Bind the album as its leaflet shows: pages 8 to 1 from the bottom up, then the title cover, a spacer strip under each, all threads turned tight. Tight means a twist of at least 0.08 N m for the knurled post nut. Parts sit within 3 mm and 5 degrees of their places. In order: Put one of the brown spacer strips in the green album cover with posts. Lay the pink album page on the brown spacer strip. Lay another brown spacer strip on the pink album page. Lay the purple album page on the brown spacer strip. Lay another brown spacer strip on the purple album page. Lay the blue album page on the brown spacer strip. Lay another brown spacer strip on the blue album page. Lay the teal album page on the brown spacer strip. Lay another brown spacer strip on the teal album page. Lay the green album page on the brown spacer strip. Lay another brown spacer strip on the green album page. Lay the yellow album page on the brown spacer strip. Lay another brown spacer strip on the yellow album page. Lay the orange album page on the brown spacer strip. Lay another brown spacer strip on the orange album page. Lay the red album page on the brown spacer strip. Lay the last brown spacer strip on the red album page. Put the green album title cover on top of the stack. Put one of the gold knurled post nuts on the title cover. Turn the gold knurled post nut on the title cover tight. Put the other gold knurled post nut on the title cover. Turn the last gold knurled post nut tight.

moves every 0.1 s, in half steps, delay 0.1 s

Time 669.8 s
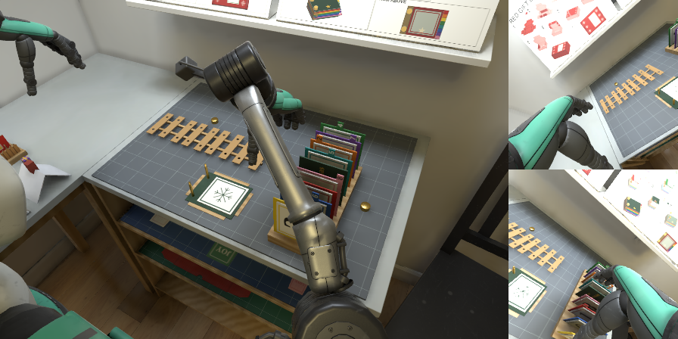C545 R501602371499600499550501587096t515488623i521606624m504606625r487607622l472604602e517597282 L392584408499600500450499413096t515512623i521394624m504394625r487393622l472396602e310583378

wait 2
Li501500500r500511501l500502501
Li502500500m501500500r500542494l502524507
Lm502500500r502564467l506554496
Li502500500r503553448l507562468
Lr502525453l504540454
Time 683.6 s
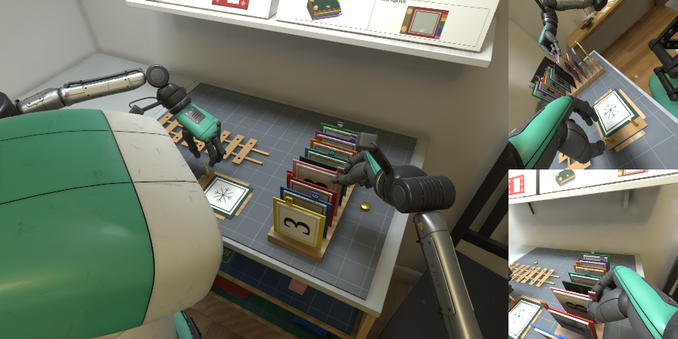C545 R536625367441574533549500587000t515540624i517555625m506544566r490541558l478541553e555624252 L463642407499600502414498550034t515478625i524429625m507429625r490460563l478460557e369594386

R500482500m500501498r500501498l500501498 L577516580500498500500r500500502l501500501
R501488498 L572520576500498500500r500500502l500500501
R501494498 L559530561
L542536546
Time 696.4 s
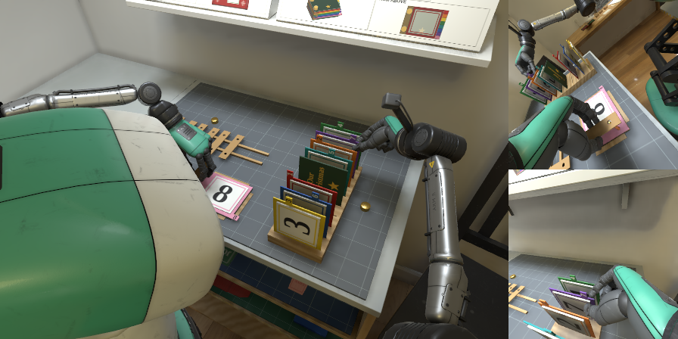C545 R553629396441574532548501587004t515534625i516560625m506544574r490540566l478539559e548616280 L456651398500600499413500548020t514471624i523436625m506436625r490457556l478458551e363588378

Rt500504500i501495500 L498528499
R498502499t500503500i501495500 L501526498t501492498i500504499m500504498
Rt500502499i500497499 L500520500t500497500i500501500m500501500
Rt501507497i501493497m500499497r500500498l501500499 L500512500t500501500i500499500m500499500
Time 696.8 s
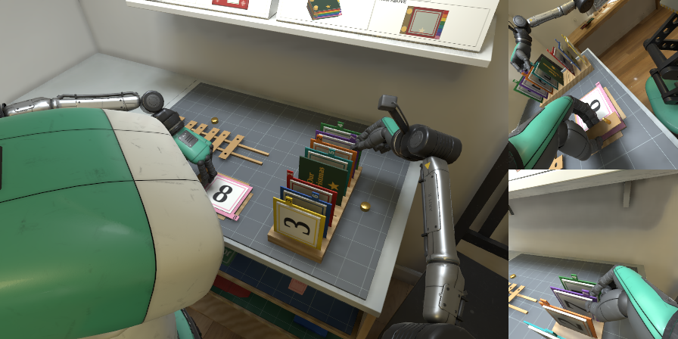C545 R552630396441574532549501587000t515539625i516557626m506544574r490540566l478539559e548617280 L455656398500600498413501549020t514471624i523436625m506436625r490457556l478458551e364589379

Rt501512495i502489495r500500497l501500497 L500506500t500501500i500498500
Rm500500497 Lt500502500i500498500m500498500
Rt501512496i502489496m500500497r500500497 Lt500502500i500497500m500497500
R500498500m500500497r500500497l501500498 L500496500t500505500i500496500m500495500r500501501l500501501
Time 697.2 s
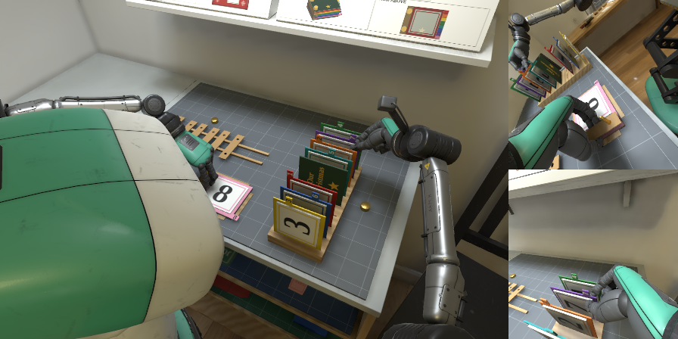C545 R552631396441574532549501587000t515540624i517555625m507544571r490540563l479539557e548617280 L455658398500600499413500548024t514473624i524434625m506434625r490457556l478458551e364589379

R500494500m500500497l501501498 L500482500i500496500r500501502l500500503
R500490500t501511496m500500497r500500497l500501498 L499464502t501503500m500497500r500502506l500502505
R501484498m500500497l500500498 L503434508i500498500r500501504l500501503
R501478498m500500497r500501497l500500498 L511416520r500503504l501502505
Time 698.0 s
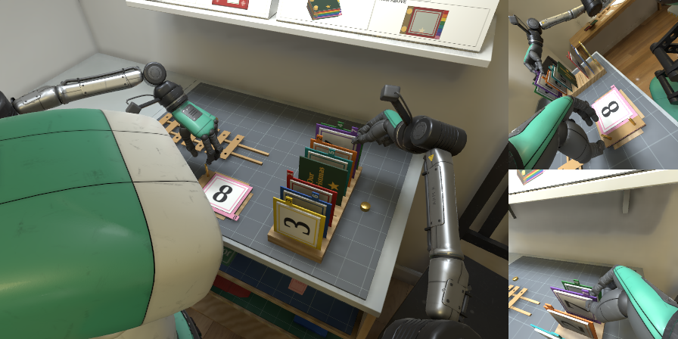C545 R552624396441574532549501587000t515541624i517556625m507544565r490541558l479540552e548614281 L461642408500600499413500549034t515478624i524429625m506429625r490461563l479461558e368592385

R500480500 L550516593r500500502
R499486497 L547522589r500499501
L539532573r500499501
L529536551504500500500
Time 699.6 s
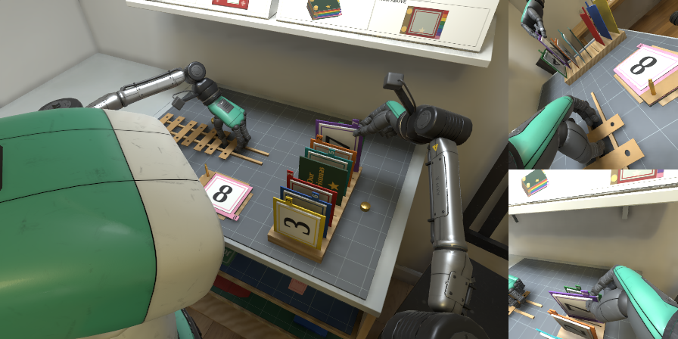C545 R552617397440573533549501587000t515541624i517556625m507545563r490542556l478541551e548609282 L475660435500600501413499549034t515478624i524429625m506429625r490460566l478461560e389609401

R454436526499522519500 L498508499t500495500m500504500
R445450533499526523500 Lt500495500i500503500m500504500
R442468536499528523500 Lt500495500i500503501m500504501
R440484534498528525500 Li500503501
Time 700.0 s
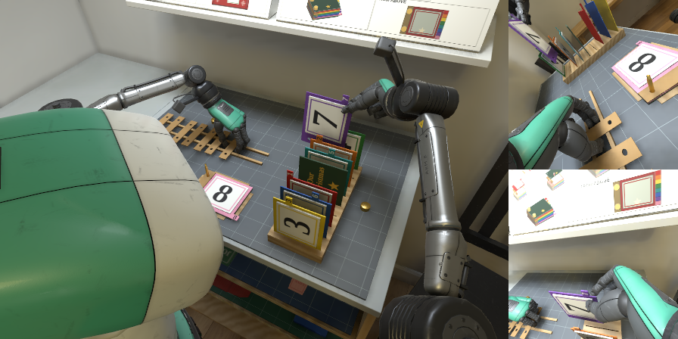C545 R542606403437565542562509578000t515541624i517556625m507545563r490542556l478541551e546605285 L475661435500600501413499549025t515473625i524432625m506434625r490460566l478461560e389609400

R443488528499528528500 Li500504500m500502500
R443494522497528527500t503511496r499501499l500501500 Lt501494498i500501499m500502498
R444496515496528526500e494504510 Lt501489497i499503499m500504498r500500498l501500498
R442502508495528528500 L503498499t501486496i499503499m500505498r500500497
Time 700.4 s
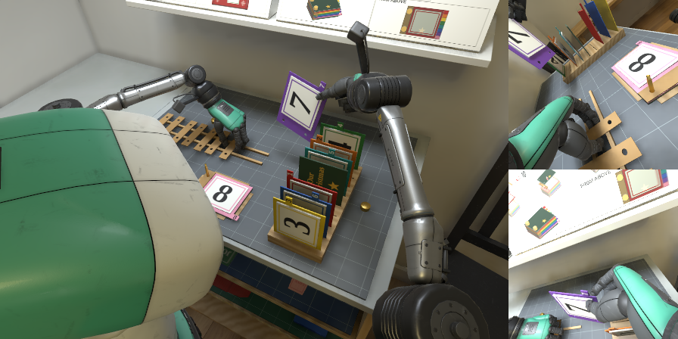C545 R531603408435555553572522566000t515541624i517556625m507545563r490542556l478541551e545604287 L475661435499600501413499549022t515473625i524435625m506436625r490460566l478461560e389609401

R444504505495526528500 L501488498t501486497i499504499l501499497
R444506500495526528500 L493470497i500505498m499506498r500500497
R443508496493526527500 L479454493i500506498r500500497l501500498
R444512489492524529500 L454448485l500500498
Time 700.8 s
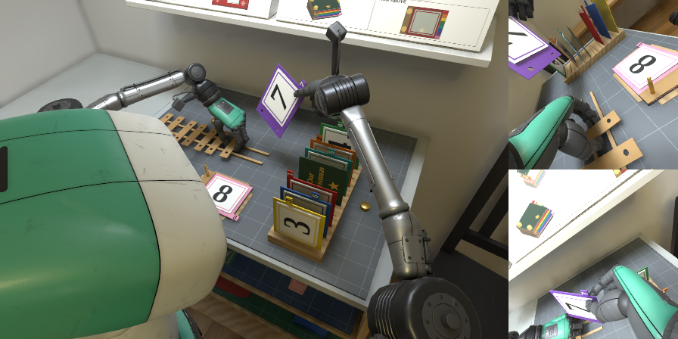C545 R518604410438543565578541547000t516541624i517556625m507545563r489543556l478542551e544605289 L474657435500600501413499549020t515470624i523435625m506436625r490460562l479460556e387608400

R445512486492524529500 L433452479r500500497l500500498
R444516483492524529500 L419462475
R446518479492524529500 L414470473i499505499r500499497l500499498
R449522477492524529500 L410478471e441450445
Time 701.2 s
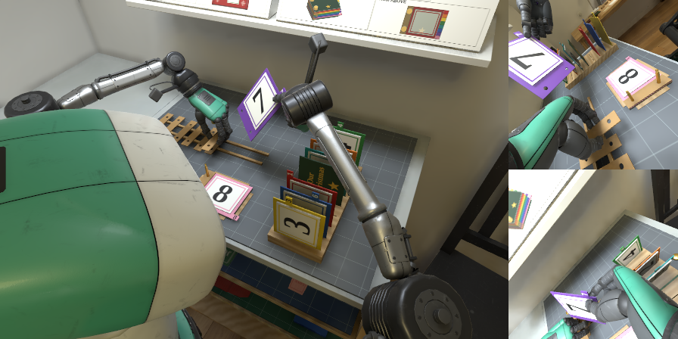C545 R506607407442535574574560531000t517544623i517552624m507545563r489543556l478542551e542608291 L460648431500600501413499549020t515470624i524435625m506436625r490460559l479460554e374596391

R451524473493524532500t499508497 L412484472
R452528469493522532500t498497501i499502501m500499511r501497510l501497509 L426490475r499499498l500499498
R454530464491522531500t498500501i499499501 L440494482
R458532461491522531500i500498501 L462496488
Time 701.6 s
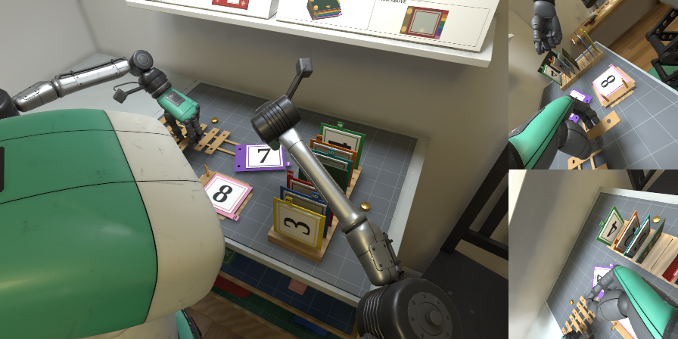C545 R497611402448527581565574517000t516543623i517554625m507544565r490542557l478541552e542611291 L444645425500600501413500548020t515470624i523435625m506436625r490459557l479459553e366590382

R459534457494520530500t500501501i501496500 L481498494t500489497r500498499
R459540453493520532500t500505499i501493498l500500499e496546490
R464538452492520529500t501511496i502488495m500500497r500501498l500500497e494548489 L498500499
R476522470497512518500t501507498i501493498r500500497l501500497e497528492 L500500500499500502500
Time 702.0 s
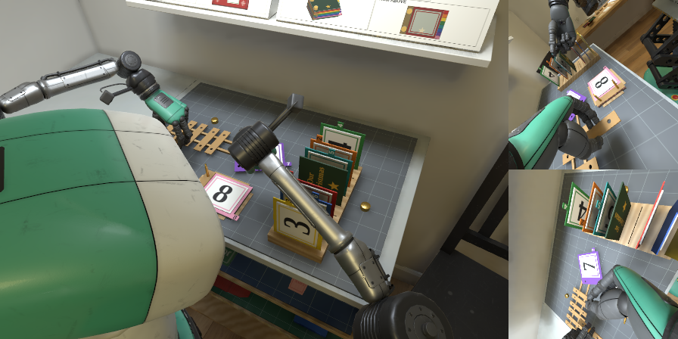C545 R489619393456521587548588503000t515541625i517553626m507544574r490540566l479539560e542619289 L439644424500600501413500549020t515470624i523435625m506436625r490457556l478458551e364587378

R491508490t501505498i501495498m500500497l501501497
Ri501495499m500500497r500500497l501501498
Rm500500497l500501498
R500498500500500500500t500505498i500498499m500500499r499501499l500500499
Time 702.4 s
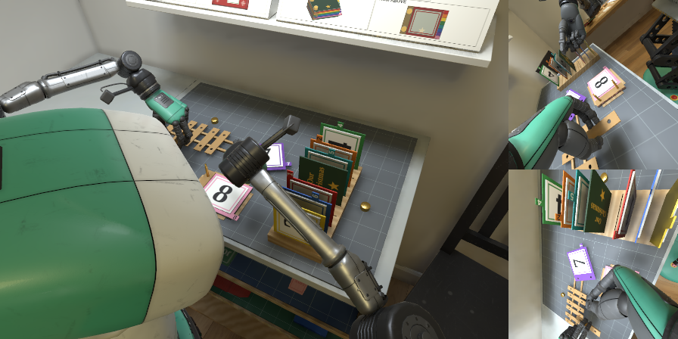C545 R486622390459519589541591499000t515540625i517551625m507544570r491540562l479540556e541623288 L439644424499600500413499549020t515470624i523435625m506436625r490457556l478458551e364587379

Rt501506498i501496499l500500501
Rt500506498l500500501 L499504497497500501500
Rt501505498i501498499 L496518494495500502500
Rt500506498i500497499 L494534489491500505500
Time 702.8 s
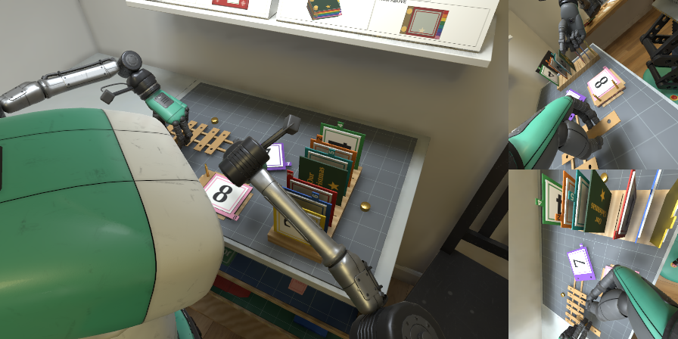C545 R486621390459519589541591499000t515540624i517551626m507544569r490541562l479540556e541623288 L439645424499600499413499549020t515470624i523435625m506436625r490457556l478458551e364588379

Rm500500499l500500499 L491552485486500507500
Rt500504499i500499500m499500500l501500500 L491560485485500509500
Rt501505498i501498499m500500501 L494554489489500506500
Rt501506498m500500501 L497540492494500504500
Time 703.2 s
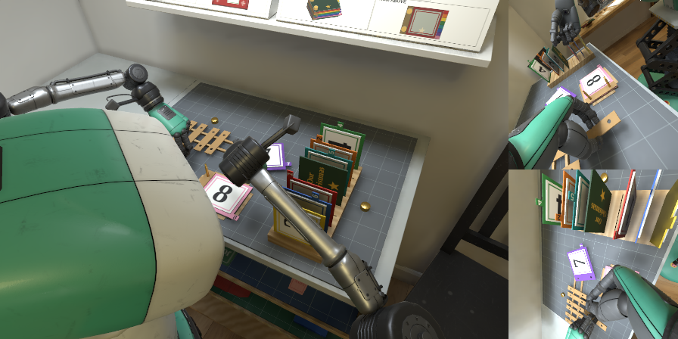C545 R486621390459519589541591499000t515540624i517551626m506544569r490541562l478540555e541623288 L437655421494599491413499549020t515470624i523435625m506436625r490457556l478458551e366589381

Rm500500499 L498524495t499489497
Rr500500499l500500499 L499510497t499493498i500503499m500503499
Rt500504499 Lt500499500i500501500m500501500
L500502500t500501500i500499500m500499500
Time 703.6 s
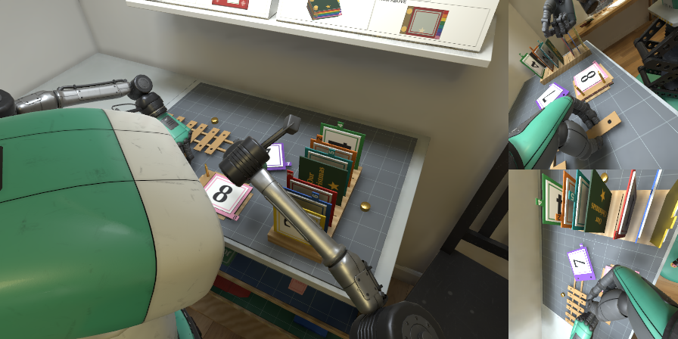C545 R486621390459519589541591499000t515541624i518553626m506544569r490541562l479540556e541623288 L436661420492599488413499549020t514471624i523435625m506436625r490457556l478458551e367590382

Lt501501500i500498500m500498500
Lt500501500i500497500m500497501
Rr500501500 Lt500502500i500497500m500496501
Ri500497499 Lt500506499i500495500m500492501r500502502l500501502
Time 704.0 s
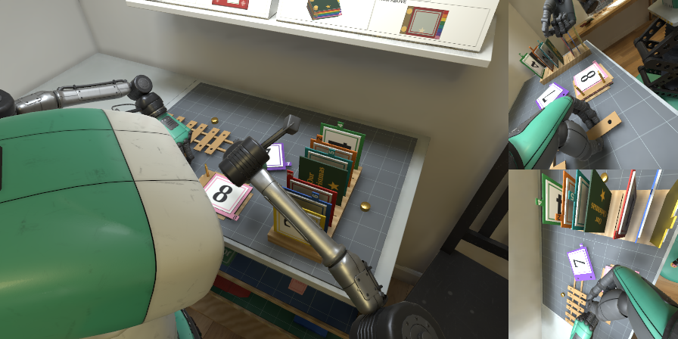C545 R486621390459519589541591499000t515541624i518553626m506544568r490541561l479540555e541623288 L436661420492599488413499549024t515473625i524433625m506436624r490457556l478458551e367590382

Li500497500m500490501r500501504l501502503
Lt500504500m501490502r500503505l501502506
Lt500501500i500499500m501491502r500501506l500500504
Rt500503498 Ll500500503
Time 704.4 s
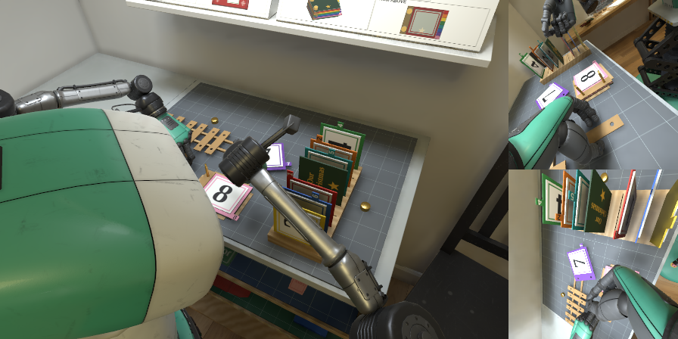C545 R486621390459519589541591499000t515542624i517553626m506544568r490541561l479540555e541623288 L436661420492599488413499549033t515478624i524430625m506431624r490459559l479460554e367590382

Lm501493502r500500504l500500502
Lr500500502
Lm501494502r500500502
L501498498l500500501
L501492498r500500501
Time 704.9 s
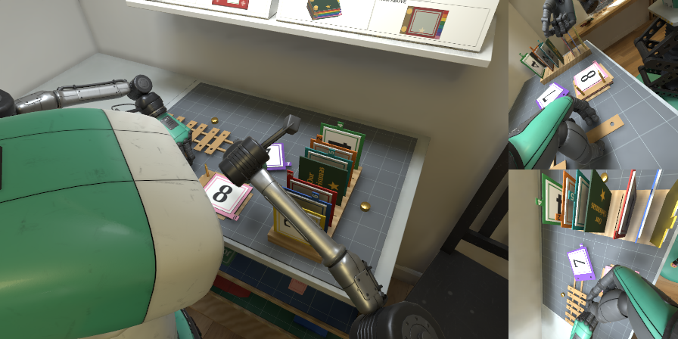C545 R486621390459519589541591499000t515541623i517553626m506544568r490541561l479540555e541623288 L436661420492599488413499549034t515478624i524429625m507429624r490460565l478460558e367590382

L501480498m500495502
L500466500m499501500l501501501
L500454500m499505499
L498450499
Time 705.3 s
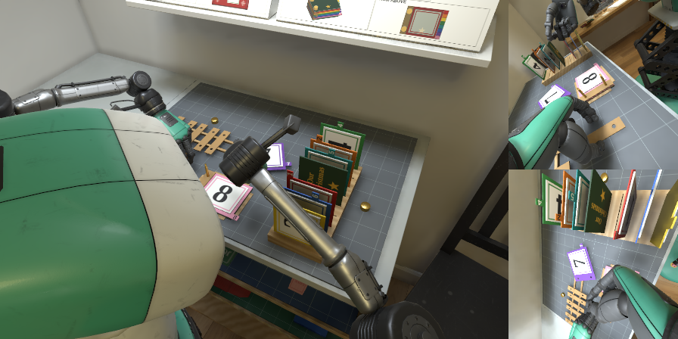C545 R486621390459519589541591499000t515541623i517553626m506544568r490541561l479540555e541623288 L436657420492599488413499549037t515478624i524429625m507423627r490460566l478460559e366589382

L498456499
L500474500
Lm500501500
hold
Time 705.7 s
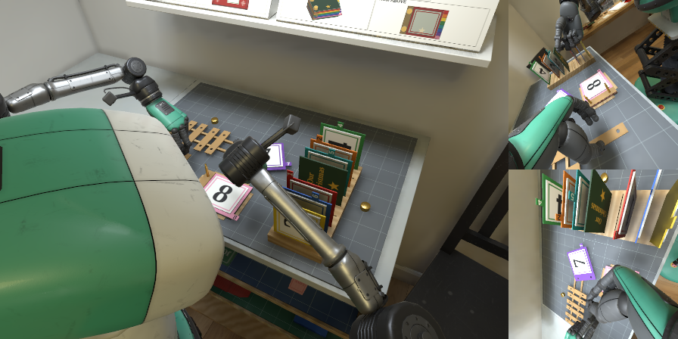C545 R486621390459519589541591499000t515541623i517553626m506544568r490541561l479540555e541623288 L436648419492599488413499549035t515478624i524429625m506428625r490460566l479461560e365588380

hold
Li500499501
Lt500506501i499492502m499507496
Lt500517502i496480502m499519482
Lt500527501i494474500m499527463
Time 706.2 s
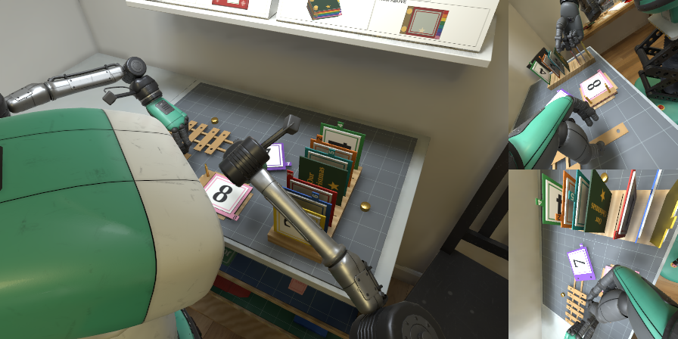C545 R486621390459519589541591499000t515541623i517553626m506544568r490541561l479540555e541623288 L436648420492599488413499549040t515484625i523420627m506437620r490460566l479461560e365588380

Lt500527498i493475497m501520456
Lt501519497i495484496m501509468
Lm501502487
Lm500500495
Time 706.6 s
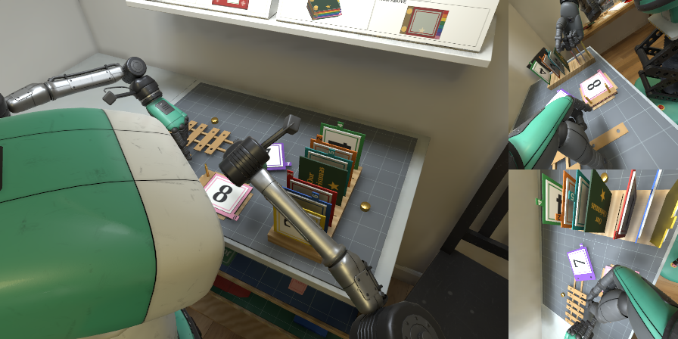C545 R486621390459519589541591499000t515541623i517553626m506544568r490541561l479540555e541623288 L436648420492599488413499549069t515510624i516396624m506457577r490460566l479461560e365588380

hold
R502496496503498499500t500503499 L504494502500498500500t500495501i500504501
R506484492507494494500t500497500i499503500m500500502r500499502l500500502 L516482509497492501500t500490501i500510501
R511468485511488489500t500489501i499510501m500500505r500500502l500499504 L532476518494484504500t500485501i500512501
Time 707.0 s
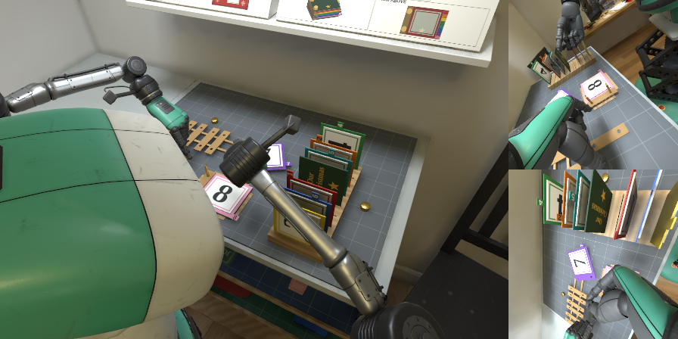C545 R486620389458517589542591502000t515541623i517553626m506544569r490541561l478540555e542623287 L438647420492599487411499546063t516507624i515401626m506457574r490460566l479461560e366588381

R517454479515482485500t500486500i498514500m500500506r500500502 L551482528489476506500t499487497
R524448473517476481500t500489501m500500504r500500502 L565492536486470507500t499488492i499509491
R529446471519474480500r500500502l501500502 L571500538487466510500t500487483i499510486
R534450471521474481500t500499500i499502500r500500502 L572502536487464510500t501490485i501511483
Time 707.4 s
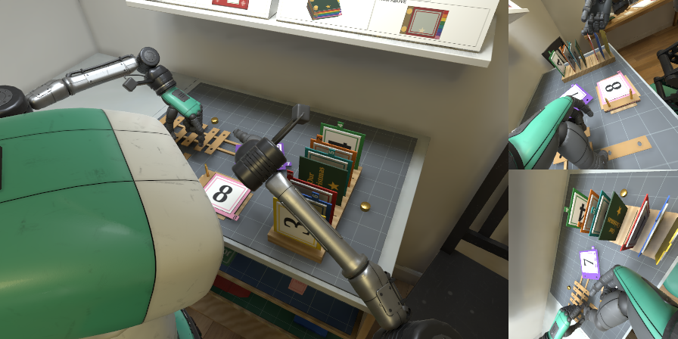C545 R490610384446513583552583520012t514528624i516566626m506544574r490541564l478539559e548620279 L450645427490597477404497528038t515490617i515417619m506457574r490460566l479461560e374595390

R539456469521476481500r500500502 L566502534488464508500t501490490i502509489
R542464468521476481500t500501500 L560504532490464509500t501489496i502510495
R542468466521474481500r500499501 L556504528493464512500t501490499i501510499
R542470468520476482500 L553504524493466512500t501491500i501508500
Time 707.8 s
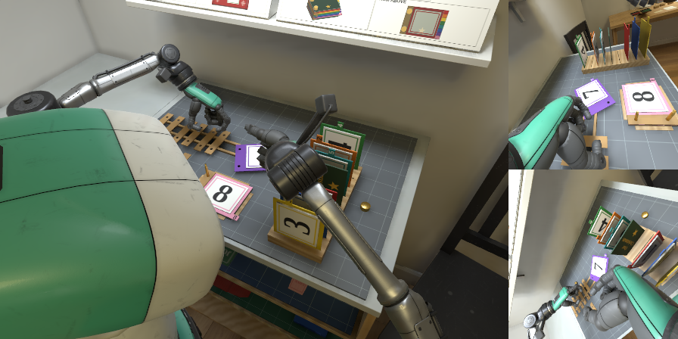C545 R497602377435510575557572539012t515528624i515566626m506544574r490541566l479539560e552619270 L462645433491594467400492505022t517479607i517427608m506457574r490460566l479461560e381601396

R538476472517480485500 L548504520495466511500t500501499i500501499m500500499l500500499
R526484480511484489500 L542504518495464511500t499506500i500501500m500499500l500499500
R514490488507490494500t500501500 L539502516497464512500t500502500i500503500l500499500
R507494494 L536504513497464512500t500498500m500500501l500500501
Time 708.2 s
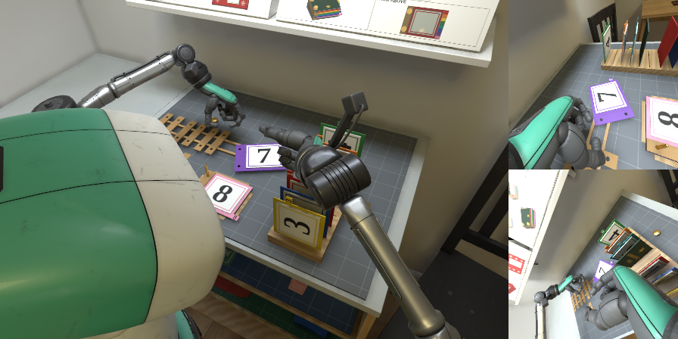C545 R504597372426509566556562555012t515528624i515566626m506544574r490540566l479539560e555621259 L473646437492591460404481477019t516478607i517432608m506456574r490460566l479460559e389608401

L533504509497464512500
L529502508499466513500t500495500
L527502507500466515500t500499500
L526502506500464515500t501498499i501504498m500500499r500500499l500500499
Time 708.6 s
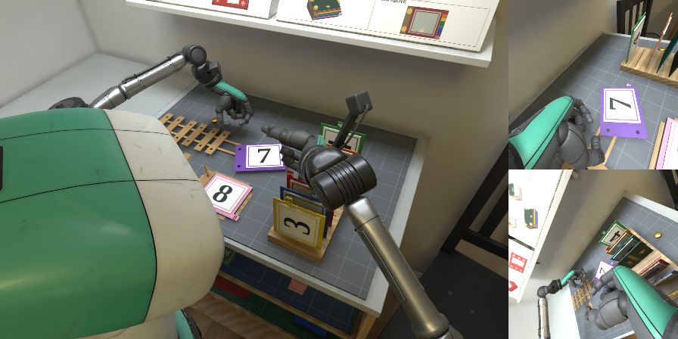C545 R504597371425509566556561555011t515529624i515566626m506544574r490540566l479539560e555621259 L479647439494590457414473457013t517473607i517435608m506457575r490460566l479461560e393610402

L524502504501464513500t501498500i500501500m500500499r500500501
L523502503501464513500t500499499i500502499r499500500
L520500504501466513500t500500501i500499501m500500501r500500501
L516500502503466514500t500499500m500500501
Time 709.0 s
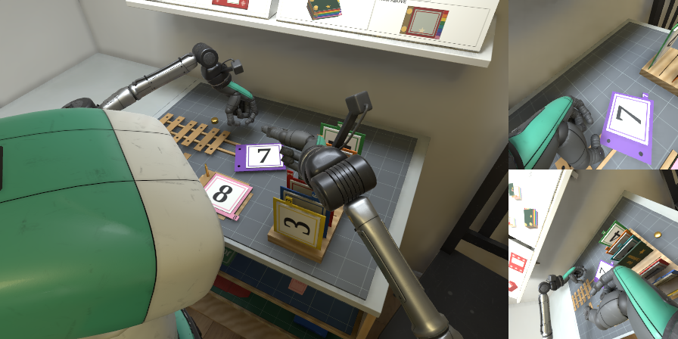C545 R504597372425509566556561555011t515529624i515566626m506544574r490540566l479539560e555621259 L484648440496590456432465436010t517472606i518436607m506457574r490460566l479461559e397612403

L516500502503466514500
L514500502503464514500
L513500501503464514500
L513500499505466515500
